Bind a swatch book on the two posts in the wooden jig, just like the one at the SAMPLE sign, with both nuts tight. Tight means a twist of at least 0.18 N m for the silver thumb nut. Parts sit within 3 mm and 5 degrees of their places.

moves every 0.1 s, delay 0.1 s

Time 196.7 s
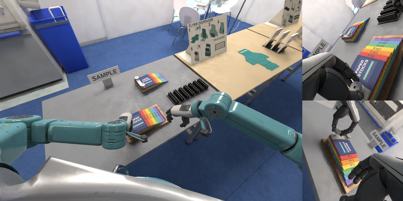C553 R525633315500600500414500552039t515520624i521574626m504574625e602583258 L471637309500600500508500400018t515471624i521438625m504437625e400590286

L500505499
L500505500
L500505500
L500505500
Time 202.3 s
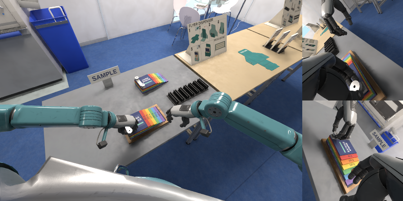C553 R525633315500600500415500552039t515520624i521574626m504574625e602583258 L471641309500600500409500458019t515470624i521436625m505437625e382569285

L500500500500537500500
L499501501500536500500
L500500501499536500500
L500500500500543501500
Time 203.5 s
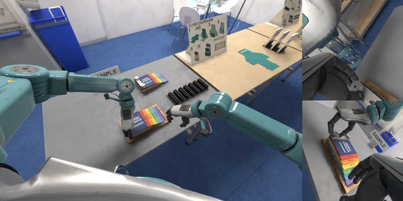C553 R525633315500600500415500552039t515520624i521574626m504574625e602583258 L470641309501600500484500599022t516472624i521435625m505436625e411565310

L500501499500451500500t500503500i500497500m500496500
L499500499500441500500
L499500499500438500500e457490474
L500500499500444500500i500499500m500499500
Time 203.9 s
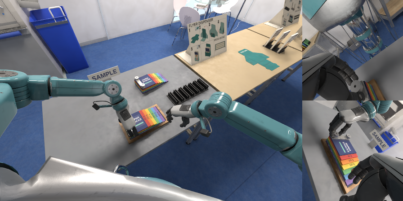C553 R525633315499600500415500552039t515520624i521574626m504574625e602583258 L470642309500600500429500570027t516475624i521432625m505432625e397564303

L501499500500454499500m500499500
L501499499500460499500e480506478
L501500498500462499500e481518472
L500500498500460499500t499500500e485526469
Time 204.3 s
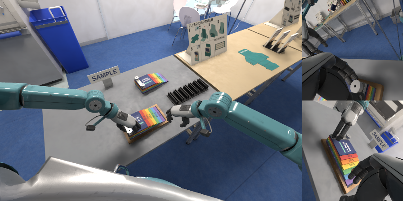C553 R525633315499600500415500552039t515520624i521574626m504574625e602583258 L470642309499600500400499506029t516475624i521431625m505431625e386562294

L500500500500459500500
L500500501500456500500
L501500501501451500500
L500500501501445500500t500497500i500504500m500503500
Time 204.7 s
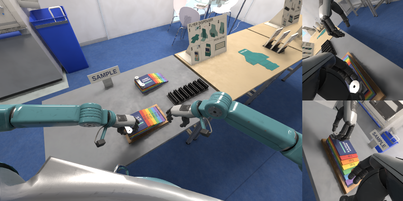C553 R525632315500600500415500552039t515520624i521574626m504574625e602583258 L471641309500600499414499449029t515475624i521431625m505431625e382572283

L500500502501441500500t500496500i500505500m500504500
L500500502501442501500i500505500m500504500
L500500500501452501500t500496500i500504500m500504500
L500500499500470501500t501497499i499503499m499500500
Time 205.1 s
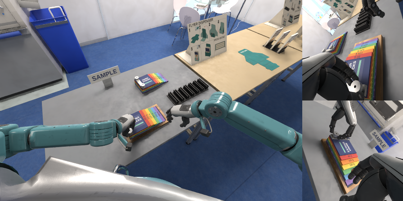C553 R525632315500600500415500552039t515520624i521574626m504574625e602583258 L471641309501600500478500403023t515473624i522435626m505434625e392590276

L499501499500498501500t501490498i499506498m500502499
L499501500500524501500t502486496i499510497m500504498e480479507
L499501500500544501500t502485496i499511497
L499501499500556501500t500485495m500504498
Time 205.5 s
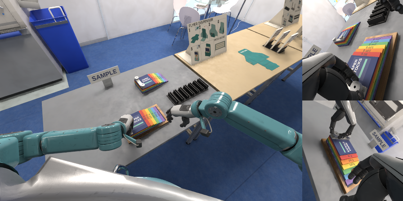C553 R525632315500600500415500552039t515520624i521574626m504574625e602583258 L471641309501600500487500401019t516471624i521437625m504436625e394593276

L499501499500559500500
L498501499499556500500t499484495i500512496m500505498
L498500500499549500500m500505499
L499500501499542499500t499485496e501471523
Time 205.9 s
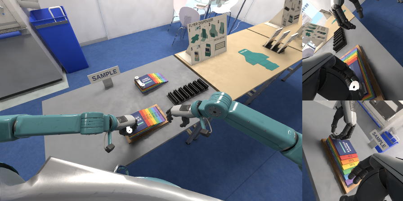C553 R525632315500600500415500552039t515520624i521574626m504574625e602583258 L471642309499600500419500441018t516469623i521438625m504436624e382575281

L499500501500539499500
L499500502500539500500
L499500502500539500500
L500500502500539500500
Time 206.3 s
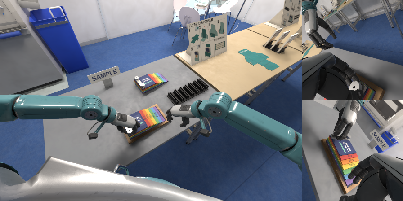C553 R525633315500600500415500552039t515520624i521574626m504574625e602583258 L470642309500600500400500496017t516469624i522439625m504436625e384565290

L500500502499544500500
L500500502499553500500e533504527
L501500502500560500500
L501500501500562500500t499485495i499510497
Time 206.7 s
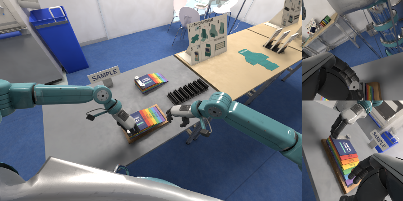C553 R525633315500600500415500552039t515520624i521574626m504574625e602583258 L470642309500600500418500557017t516470624i522439625m504436625e393565299

L502500501499555500500t499493498i499505499m500503499
L502500501499543500500t499500500i500499500m500499500e537500518
L502500500499527500500t500501500
L502500500500512500500t500501500i500498500m500498500
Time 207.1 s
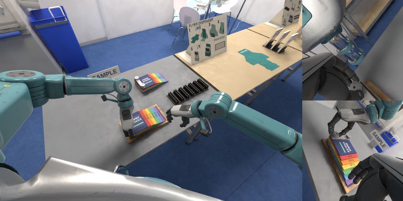C553 R525632315500600500415500552039t515520624i521574626m504574625e602583258 L470642309500600500480500598019t516471624i521438625m503436625e410567308

Lt499502500i500498500m500497500
Lt499503500i500497500m500496500
Li500497500
Lt499502500i500498500m500499500
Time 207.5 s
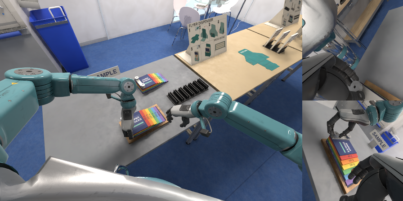C553 R525633315500600500415500552039t515520624i521574626m504574625e602583258 L470642309500600500491500600024t516473624i522435625m503433625e412567309

L500499500500497500500i500498500
L500500501500486500500i500498500m500499500
L500500501500473500500
L499500500500457500500
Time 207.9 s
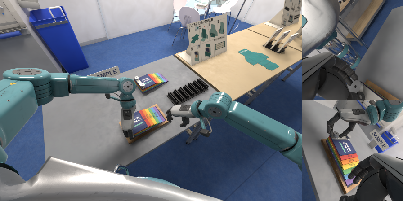C553 R525633315500600500415500552039t515520624i521574626m504574625e602583258 L470641309500600500482500598028t515475624i522432625m503432625e410567309

L499500500500445500500e457495477
L500500500500440499500m501500501
L500500499500441499500
L500500499500448499500
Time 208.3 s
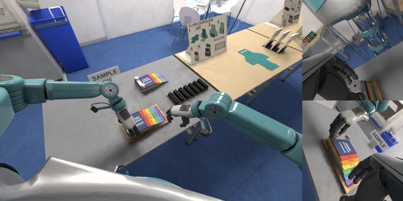C553 R525633315499600500415500552039t515520624i521574626m504574625e602583258 L471642310499600500421499561029t515475624i522431625m504431625e395566300

L500500499500455499500
L501500499500459499500e482509476
L502500499500459499500e485523470
L500500499500458500500
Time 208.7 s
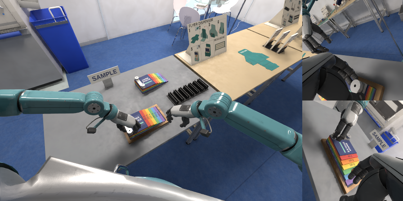C553 R525633315499600500415500552039t515520624i521574626m504574625e602583258 L471642309500600500400500497029t515475624i522431625m504431626e384566290

L500500500500456500500
L501499501501451500500
L501500502501446500500t500497500i499503500m500503500
L500500502501441500500t500495500i499505500m500506500
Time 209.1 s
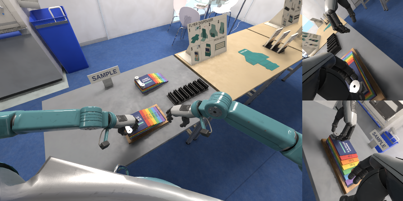C553 R525632315500600500415500552039t515520624i521574626m504574625e602583258 L471642309500600499422499437029t515475624i522431625m504431626e382577280

L500500501501441501500
L500499500501450501500t499500500m500502500
L500500500501466501500t501495499i500502499m500500499
L500501500500493501500t502488497i500506498m500502498
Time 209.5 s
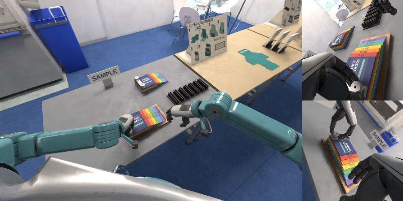C553 R525632315500600500415500552039t515520624i521574626m504574625e602583258 L471641310501600500491500400022t514473625i521436626m504436626e395595273

L500501500500518501500t503481494i500510496m500505497
L500501500500540501500m500504498
L500501500500554501500t501482495i500511497m500505499e460452516
L499500500499559500500m500504499
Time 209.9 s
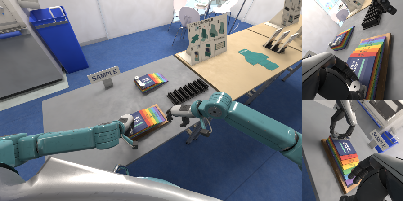C553 R525632315500600500415500552039t515520624i521574626m504574625e602583258 L471642309500600500474500404019t515471624i521437624m504437624e392592273

L499500500499558500500
L499500500499551499500
L499500500499544499500
L500501500500541499500
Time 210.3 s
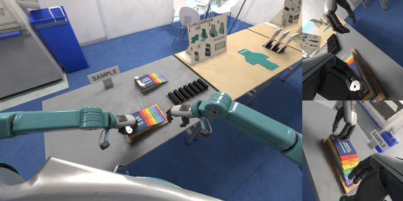C553 R525633315500600500415500552039t515520624i521574626m504574625e602583258 L471642309499600500412500453019t515471624i522437625m504437624e382574281

L500501501500540500500
L500500501500539500500
L500500501499540500500
L500500501499546500500
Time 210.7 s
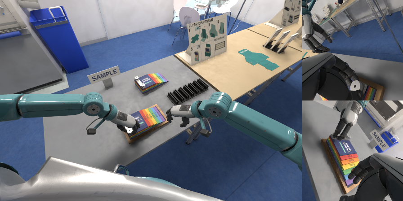C553 R525633315500600500415500552039t515520624i521574626m504574625e602583258 L470642309500600501400500509019t515471624i522437625m504437624e385567290

L500501501500554500500e533504528
L500500501500560500500
L500500500500562501500t500485495
L501500500499554501500t500493498i499505498m500502499
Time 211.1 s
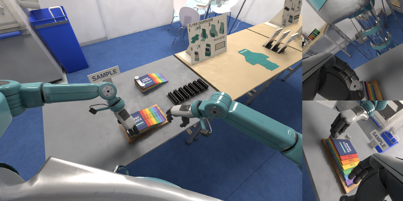C553 R525633315500600500415500552039t515520624i521574626m504574625e602583258 L470641310501600501433500574019t515470624i522437625m504437624e397568301

L501500500499542501500t500501500i500499500m500500499
L500500500500519501500m500499500
L500500500500492501500t500501500i500498500m500498500e495497499
L500500500500467500500t500502500i500498500m500497501
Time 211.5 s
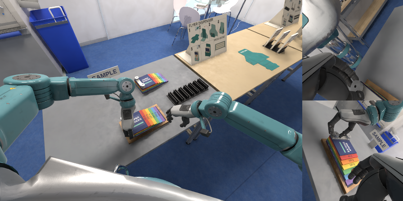C553 R525632315500600500415500552039t515520624i521574626m504574625e602583258 L470641309500600500484500599022t515472624i522435625m504437624e410570307

L500500499500450500500t500503500i500497500m500496500
L499500499500442500500t500503500e455495474
L499500499500439500500t500502500i500498500m500498500
L500500500500443499500
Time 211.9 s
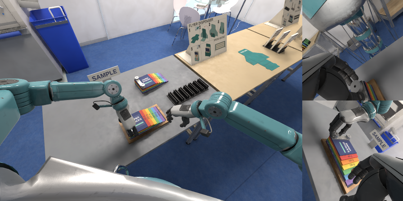C553 R525632315499600500415500552039t515520624i521574626m504574625e602583258 L471642309499600500429500570027t515475624i522432625m504433624e397568300

L501499500500450499500m500499501
L501499499500455499500m500499501e479505474
L502500498500456499500e484519468
L501500499500456500500m500499500e489526467
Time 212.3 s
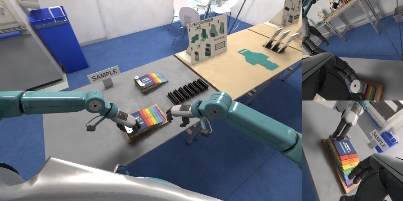C553 R525632315499600500415500552039t515520624i521574626m504574625e602583258 L470642309499600500400499502029t515476624i522431625m504431625e384567290

L500500500501455500500
L501500501501451500500i499500500
L501500501501447500500t500499500i499501500m500502500
L500500502501442500500t500495500i500505500m500505500
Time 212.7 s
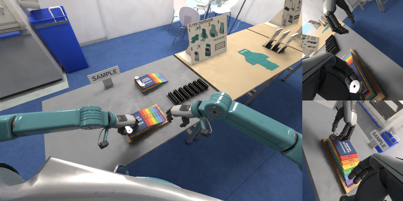C553 R525633315499600500415500552039t515520624i521574626m504574625e602583258 L471642309500600499420499440030t515476624i522431625m504431625e382579277

L500499502501440500500
L500499501501448501500i500505500m500505500e542544485
L500500500501461501500t500499500i500501500m500500499
L500501499501487501500t501493498i499503499m500501499
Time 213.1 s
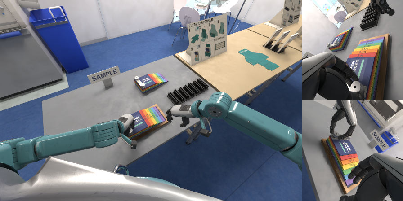C553 R525633315500600500415500552039t515520624i521574626m504574625e602583258 L471641310501600500488500401022t515473624i521436625m504436625e395597269

L499501499500514501500t502486496i499507497m500503498
L499501500500537502500t502483495i499510497m500504499
L499500500500552501500i500510497m500504499
L499500500500558500500t500484495i500511497m500505499
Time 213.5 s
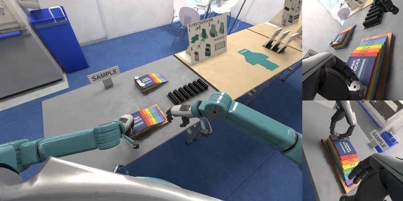C553 R525633315500600500415500552039t515520624i521574626m504574625e602583258 L471642310500600500477500403019t516471624i521436625m504437624e393595270

L499501500499558500500
L499500500499553500500
L499500501499546499500t499484495
L499500501500542499500e502473527
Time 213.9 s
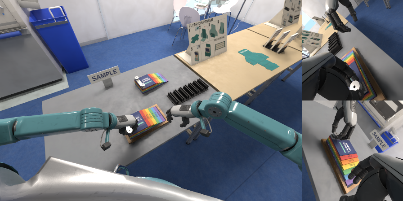C553 R525633315500600500415500552039t515520624i521574626m504574625e602583258 L471642309499600500413499450018t517470624i521437625m503437625e382577278

L499500501500541500500
L499500502500542500500
L500500502499543500500t498485496
L500500502499549500500
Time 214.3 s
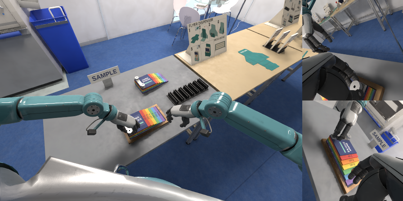C553 R525633315500600500415500552039t515520624i521574626m504574625e602583258 L470642309500600500400500508018t517470624i522437625m503437625e384569289

L500500501500556500500
L501500501500561500500
L501500501499562500500t498487496i499510497m501505498
L501500501499554500500t499494498i500504499m501502499e543501525
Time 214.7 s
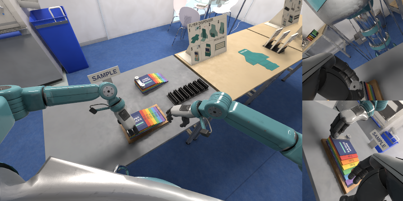C553 R525633315500600500415500552039t515520624i521574626m504574625e602583258 L470642309500600501434500575018t516469624i522437625m503437625e397572299

L501500501500541500500t501500500i500499500m500499500
L501500501500525500500t500501500
L501500500t500501500i500498500m499498500
L501500500500503501500t499502500i500498500m500498500
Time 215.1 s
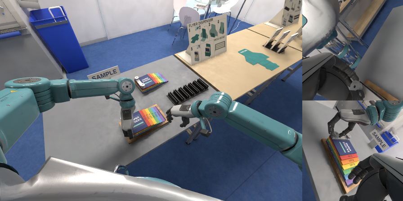C553 R525632315500600500415500552039t515520624i521574626m504574625e602583258 L470642310501600500488500599021t517471624i522435625m503435625e411572306

Lt499503500i500497500m500496500
Lt499503500i500497500m500497500
L500499500500499500500
L500500500500489500500m500499500
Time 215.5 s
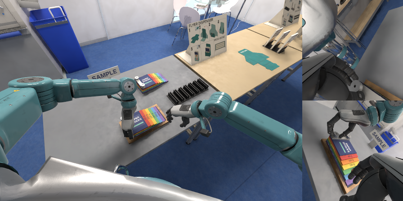C553 R525632315500600500415500552039t515520624i521574626m504574625e602583258 L470642310500600500491500600027t516474624i522432625m503432625e412572307

L499500500500476500500i499499500m501499500
L499500500500459500500t499501500
L500500499500447499500e458496477
L500500500500440499500
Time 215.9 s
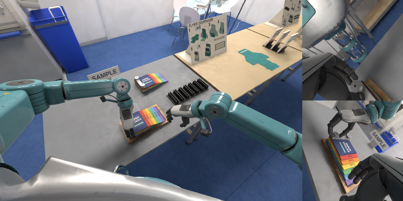C553 R525632315499600500415500552039t515520624i521574626m504574625e602583258 L470642310499600500458500591029t516475624i521431625m504431625e404572303

L499500500500439500500
L500500500500444500500
L501500499500450499500
L501500499500453499500e480510470
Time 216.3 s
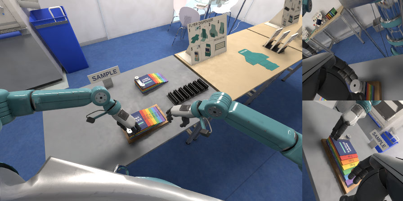C553 R525633315499600500415500552039t515520624i521574626m504574625e602583258 L470642310499600500404499528030t515475624i521431625m504431625e388570292

L501499499501454499500e486523464
L500500499501454500500
L500500500501452500500
L501500501501448500500
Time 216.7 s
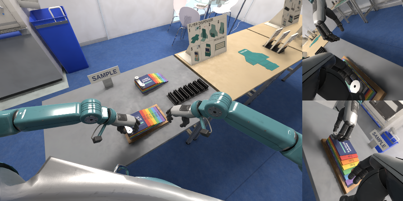C553 R525633315499600500415500552039t515520624i521574626m504574625e602583258 L471642309499600499407499462030t515475624i521431625m504431625e382576279

L501499502502444500500t500495500i500505500m500504500
L500499502502440500500
L500500501501444500500m500504500
L500500501501455501500t500501500i500504500m500504500
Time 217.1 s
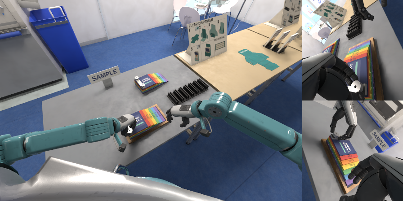C553 R525633315500600500415500552039t515520624i521574626m504574625e602583258 L471642310501600500462500407024t515473624i521434625m504433625e390593268

L500500500501476501500t501496499i500502499m501500500
L500500500500503501500t502489497i500506498m500501499
L500501500500528501500t502483495i500509497m500503498
L499500500500547501500t501486497i500507498m500502499
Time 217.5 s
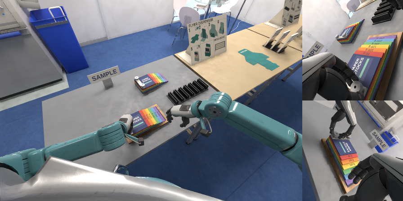C553 R525633315500600500415500552039t515520624i521574626m504574625e602583258 L471642310501600500497500400022t515472624i521437625m505435625e399602264

L499500500500557501500t501486496i499508497m500502499
L499500500500560500500t500485496i499509497m500503499
L499500501499557499500t500484495i499510497
L499500501499551499500i500511497m500504499
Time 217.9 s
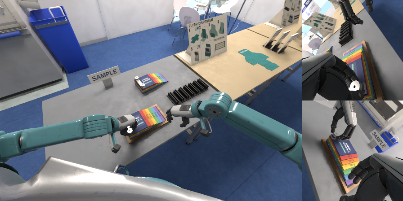C553 R525633315500600500415500552039t515520624i521574626m504574625e602583258 L471642309499600500429499430019t515470624i521437624m504436624e384585272

L499500502500546499500t501484495e500471530
L499500502500544499500
L499500502500544500500
L500500502500545500500
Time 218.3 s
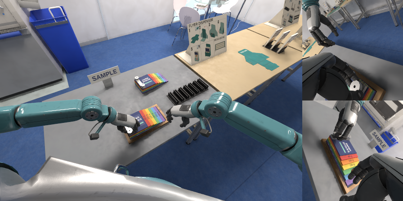C553 R525633315500600500415500552039t515520624i521574626m504574625e602583258 L471642309500600500400500491018t515470624i522437625m504436624e383573284

L500500502500550500500
L500500502500556500500
L500500502500561500500
L501500502499562500500t500486496i499510497
